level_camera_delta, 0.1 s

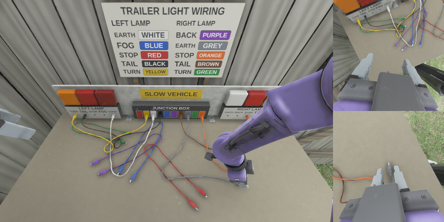R 281 561 188, 48 87 -14, -29 1 -96, 30. L -404 317 247, 20 92 32, 83 1 -55, 80. Base. Head 0 46. Camera 621, 0 72 69, 100 0 0

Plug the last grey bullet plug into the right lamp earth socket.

R503530499500506500500 L500500501 B500500500
